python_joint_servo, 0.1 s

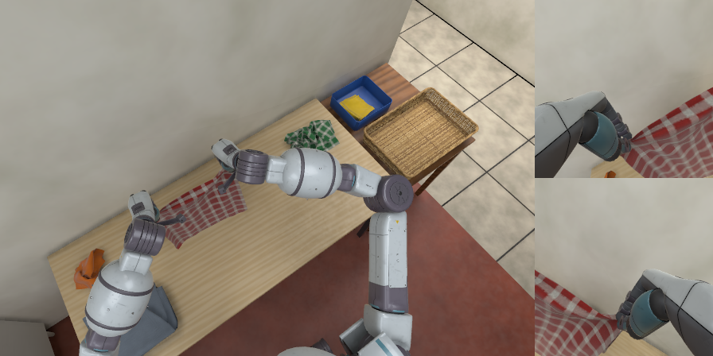R joints 144 41 -81 94 71 -84 52, 830 -144 506, 17 0 -98, 98 1 17, 0, tips 20 48 153, 30 58 153, 5 62 154. L joints 136 40 -72 96 65 -89 52, 830 143 487, 18 1 -98, -98 0 -18, 0, tips 20 -46 154, 31 -63 155, 7 -62 154. Torso joints 376. Base. Camera 293 8 1500, 38 -21 -90, -56 -83 -4
right.servo_j([2.515, 0.709, -1.418, 1.642, 1.245, -1.464, 0.916])
right.gripper.move(0.000)
right.move_thumb(0.020, 0.048, 0.153)
right.move_index(0.030, 0.058, 0.153)
right.move_middle(0.005, 0.062, 0.154)
left.servo_j([2.370, 0.694, -1.252, 1.676, 1.127, -1.552, 0.915])
left.gripper.move(0.000)
left.move_thumb(0.020, -0.046, 0.154)
left.move_index(0.031, -0.063, 0.155)
left.move_middle(0.007, -0.062, 0.154)
torso.move(0.376)
base.move(0.000, 0.000, 0.000)

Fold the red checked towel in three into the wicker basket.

right.servo_j([2.515, 0.711, -1.417, 1.644, 1.246, -1.464, 0.917])
right.move_thumb(0.026, 0.083, 0.136)
right.move_index(0.028, 0.037, 0.143)
right.move_middle(0.007, 0.050, 0.148)
left.servo_j([2.371, 0.693, -1.252, 1.678, 1.127, -1.554, 0.916])
left.move_thumb(0.026, -0.084, 0.136)
left.move_index(0.028, -0.036, 0.142)
left.move_middle(0.007, -0.051, 0.148)
base.move(-0.001, -0.006, 0.000)
